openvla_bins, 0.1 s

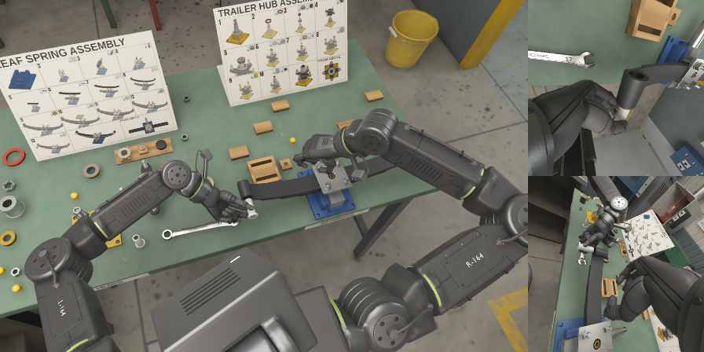R 113 -15 876, -3 49 87, -95 -28 12, 13, tips 14 21 90, 14 58 92, 6 36 62, -8 34 55, -18 33 50. L -35 84 922, 94 30 -16, 0 -46 -89, 13, tips 14 -24 105, 21 -49 106, 6 -51 105, -8 -35 50, -18 -34 46. Base. Camera 988, 3 -48 -88

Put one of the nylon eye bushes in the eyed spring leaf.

128 128 128 128 128 128 43 128 128 128 128 128 128 128 128 128 128 128 128 128 128 128 127 128 128 128 128 128 0 128 128 128 128 128 128 128 128 128 128 128 128 128 128 128 128 128 128
